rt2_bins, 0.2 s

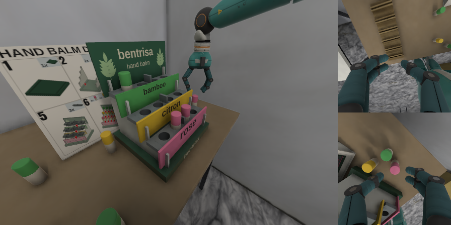R 543 -390 106, 0 0 -100, -49 -87 0, 47, tips 0 -33 145, 12 32 147, -12 32 147. L 270 399 342, 0 1 -100, 3 -100 -1, 26, tips 0 22 145, 12 -21 146, -12 -21 147. Base. Head -30 33. Camera 185 -44 292, 73 -42 -55, -50 -87 0

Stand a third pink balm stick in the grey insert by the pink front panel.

0 128 127 118 128 128 126 176 128 132 128 128 124 128 128 124 128 128 128 128 128 128 128 202 128 128 128 128 128 128 128 128 128 128 128 128 128 128
